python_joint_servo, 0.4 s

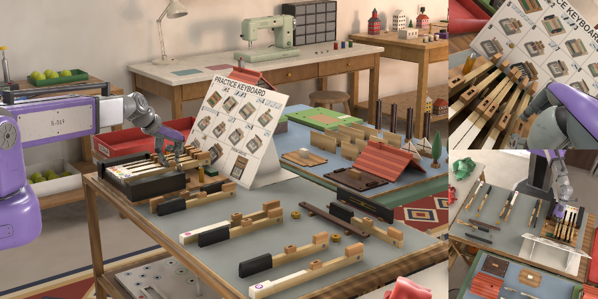R joints -38 81 100 -26 -50 43, 617 383 82, 3 0 -100, 99 10 3, 5, tips 15 29 121, 15 65 122, 7 33 70, -8 29 64, -17 31 56. Torso joints 687. Base. Camera -21 -1326 714, 41 86 -31, 90 -44 -4
arm.servo_j([-0.666, 1.421, 0.100, -0.453, -0.874, 0.759])
arm.gripper.move(0.005)
arm.move_thumb(0.015, 0.029, 0.121)
arm.move_index(0.015, 0.065, 0.122)
arm.move_middle(0.007, 0.033, 0.070)
arm.move_ring(-0.008, 0.029, 0.064)
arm.move_little(-0.017, 0.031, 0.056)
torso.move(0.687)
base.move(0.000, 0.000, 0.000)

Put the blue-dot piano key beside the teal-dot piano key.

arm.servo_j([-0.669, 1.416, 0.100, -0.464, -0.873, 0.771])
arm.gripper.move(0.000)
arm.move_thumb(0.016, 0.038, 0.119)
arm.move_index(0.017, 0.054, 0.120)
arm.move_middle(0.007, 0.032, 0.071)
arm.move_ring(-0.009, 0.029, 0.062)
arm.move_little(-0.017, 0.031, 0.057)
